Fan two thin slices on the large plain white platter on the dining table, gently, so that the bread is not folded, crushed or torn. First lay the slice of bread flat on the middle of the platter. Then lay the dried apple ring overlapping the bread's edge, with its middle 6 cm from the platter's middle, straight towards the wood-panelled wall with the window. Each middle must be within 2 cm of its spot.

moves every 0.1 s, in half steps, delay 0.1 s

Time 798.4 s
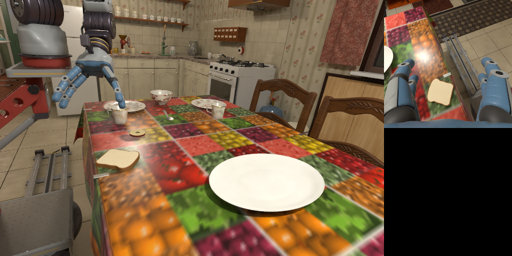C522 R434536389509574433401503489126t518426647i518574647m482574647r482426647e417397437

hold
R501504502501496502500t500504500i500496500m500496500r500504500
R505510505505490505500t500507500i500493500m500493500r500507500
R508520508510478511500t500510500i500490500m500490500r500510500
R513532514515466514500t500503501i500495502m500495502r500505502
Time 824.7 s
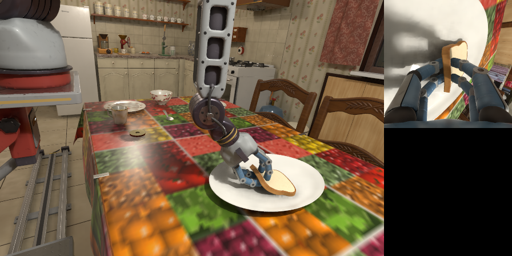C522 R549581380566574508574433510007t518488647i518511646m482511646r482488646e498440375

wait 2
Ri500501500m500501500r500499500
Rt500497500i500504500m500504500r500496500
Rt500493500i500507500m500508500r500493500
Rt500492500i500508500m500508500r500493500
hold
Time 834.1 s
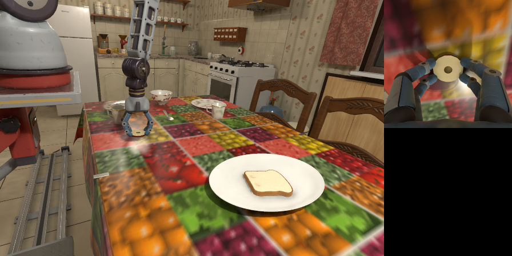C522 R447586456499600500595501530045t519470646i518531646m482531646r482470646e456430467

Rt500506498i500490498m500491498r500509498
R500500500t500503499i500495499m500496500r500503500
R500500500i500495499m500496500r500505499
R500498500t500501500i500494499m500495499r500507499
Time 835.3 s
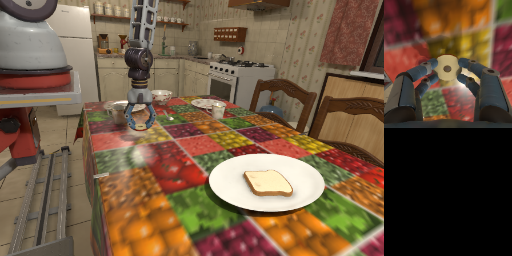C522 R453574453499600500596500529038t519474645i518527646m482527645r482471646e457418457

R584478454500504500500
R597490445498504499500
R606496441498504499500
R606498441498504499500
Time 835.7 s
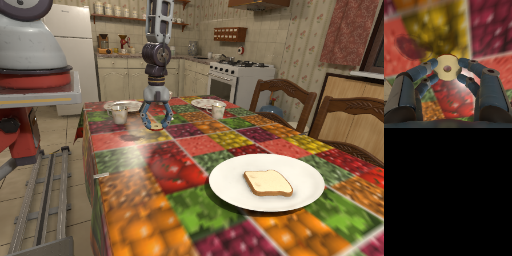C522 R473572442499600500596501526038t519474645i518527646m482527645r482471646e470415439

R606498441501504498500
R608498442501504498500
R609496440500504500500
R609496440500504500500
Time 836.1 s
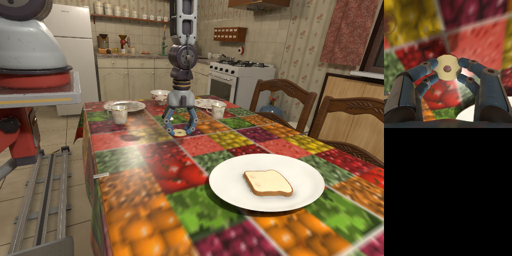C522 R496571429499600500597501523038t519474645i518527646m482527645r482471646e480416422

R609498440500504500500
R607500439498504499500
R607500439499506498500
R607498439
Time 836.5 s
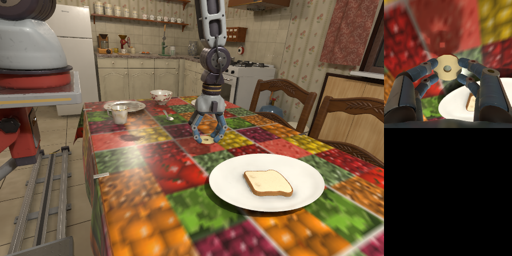C522 R519571416499600500598500520038t519474645i518527646m482527645r482471646e487420409

R609498440498504499500
R609498440498504499500
R606498441501506498500
R605498441501504498500
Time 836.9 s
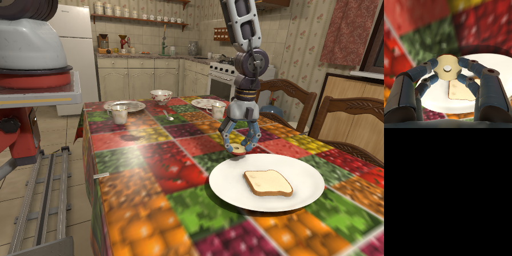C522 R543570403499600500599501516038t519474645i518527646m482527645r482471646e494428398

R602502444498504499500
R592506448498504499500
R578510456499504498500
R563516465
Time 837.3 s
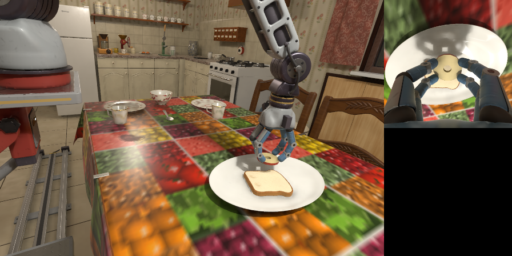C522 R563571392499600500599501513038t519474645i518527646m482527645r482471646e499440391

R546518475501502498500
R529514483
R515508491
hold
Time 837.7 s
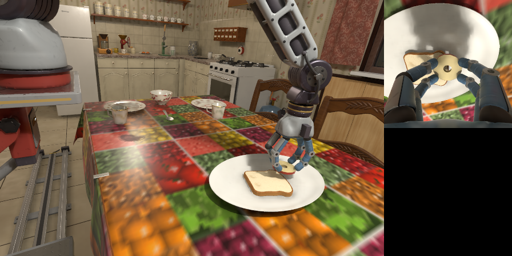C522 R570574388500600500599500513038t519474645i518527646m482527645r482471646e502447388

hold
hold
R500506500
R499510502
R499518502
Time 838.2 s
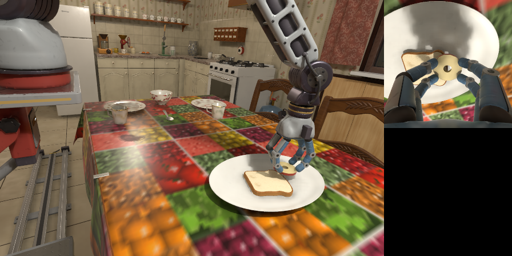C522 R570575388500600500599500513038t519474645i518527646m482527645r482471646e502448388

R498520501
R498520501
R498512501
R499506502
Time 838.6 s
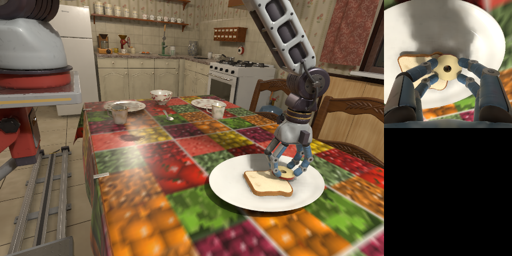C522 R570579388500600500599500513038t519474645i518527646m482527645r482471646e503450389

R500502500
hold
hold
Rt500503499i500492498r500509498
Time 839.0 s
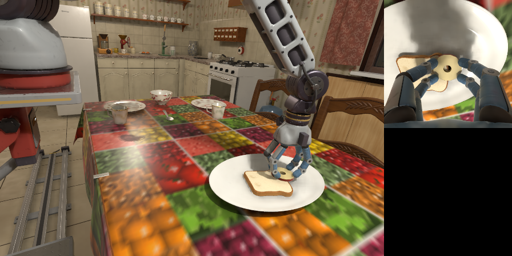C522 R570580388500600500599500513038t519474645i518527646m482526645r482471646e503451389

Rt500498500i500498499m500499499r500503499
Rt500488502i500510501m500511501r500492501
Rt500481502i500518501m500519501r500484501
Rt500483501i500518501m500519501r500483500
Rr500488500
Rm500505500
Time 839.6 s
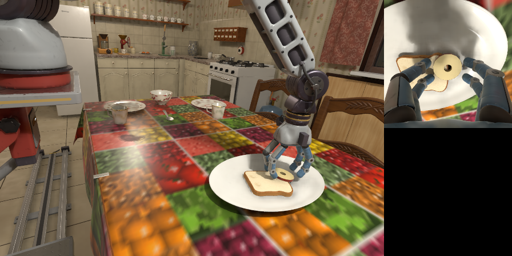C522 R570580388500600500599500513071t519456647i518543647m482543647r482457647e503451389

hold
hold
R500494500
R500488500
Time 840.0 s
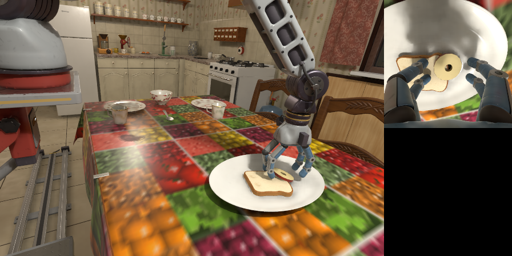C522 R570580388500600500599500513076t519454647i518546647m482546647r482454647e503450389

R496478501
R489468501499500498500
R475454500500500492500
R461444500499500487500
